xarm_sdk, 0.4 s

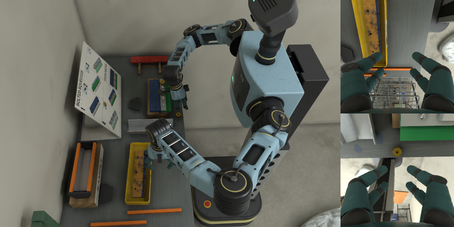R 311 -132 100, -25 -1 -97, 1 -100 1, 35, tips 19 -26 131, 19 26 131, -19 26 131, -19 -26 131. L 424 217 175, 0 0 -100, -100 -1 0, 54, tips 19 35 131, 19 -35 131, -19 -35 130, -19 34 131. Base. Camera 412 704 1125, -3 -61 -80, -100 4 1
right.set_servo_cartesian([311.4, -131.7, 100.5, 179.4, 14.7, 0.4])
right.set_gripper_position(269)
right.move_thumb(18.7, -25.7, 130.9)
right.move_index(18.6, 25.8, 131.4)
right.move_middle(-18.6, 25.7, 130.8)
right.move_ring(-18.6, -26.0, 130.7)
left.set_servo_cartesian([423.8, 216.9, 174.9, -179.8, 0.0, -89.6])
left.set_gripper_position(412)
left.move_thumb(18.9, 35.3, 131.2)
left.move_index(18.6, -35.0, 130.7)
left.move_middle(-18.6, -34.5, 130.5)
left.move_ring(-18.6, 34.5, 130.8)
base.move(0.0, 0.0, 0.0)

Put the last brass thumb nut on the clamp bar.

right.set_servo_cartesian([309.6, -130.9, 49.4, 179.7, 14.8, 0.3])
right.set_gripper_position(272)
right.move_thumb(18.0, -25.8, 131.2)
right.move_index(18.6, 25.7, 131.4)
right.move_middle(-18.6, 25.8, 130.7)
left.set_servo_cartesian([423.9, 217.2, 174.7, -179.8, 0.0, -89.6])
left.move_thumb(18.9, 34.8, 130.8)
left.move_index(18.6, -34.5, 131.5)
left.move_middle(-18.6, -34.3, 130.5)
left.move_ring(-18.6, 34.0, 130.7)
base.move(0.0, -0.1, 0.0)
